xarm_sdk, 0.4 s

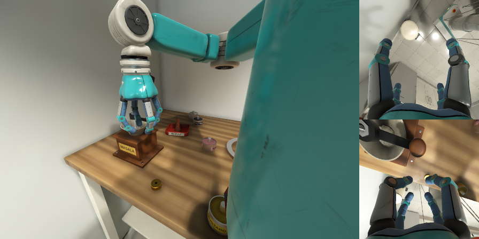R 351 -274 1021, 1 0 -100, -94 34 -1, 39, tips 0 -27 123, 26 0 123, 0 26 123, -26 0 123. L 324 483 1190, 0 0 -100, 0 -100 0, 126, tips 0 73 123, 73 0 123, 0 -73 123, -73 0 123. Base. Head -59 22. Camera 124 -80 1156, 47 -79 -38, -86 -51 0
right.set_servo_cartesian([350.6, -273.7, 1021.4, -179.5, -0.1, -110.2])
right.set_gripper_position(263)
right.move_thumb(0.0, -26.6, 123.4)
right.move_index(25.8, 0.0, 122.8)
right.move_middle(0.0, 25.8, 122.8)
right.move_ring(-26.1, 0.0, 123.1)
left.set_servo_cartesian([323.8, 483.0, 1190.0, 180.0, 0.1, 0.0])
left.set_gripper_position(850)
left.move_thumb(0.0, 72.7, 123.1)
left.move_index(72.8, 0.0, 123.1)
left.move_middle(0.0, -72.8, 123.1)
left.move_ring(-72.8, 0.0, 123.1)
base.move(0.0, 0.0, 0.0)
head.move(-59.1, 22.4)

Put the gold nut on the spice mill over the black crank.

right.set_servo_cartesian([309.3, -251.5, 945.2, -179.5, -0.2, -101.1])
right.move_index(26.4, 0.0, 122.7)
right.move_middle(0.0, 25.9, 122.8)
right.move_ring(-26.2, 0.0, 123.0)
left.set_servo_cartesian([323.9, 483.1, 1190.1, 180.0, 0.1, 0.0])
base.move(0.1, 0.0, 0.0)
head.move(-59.0, 22.5)
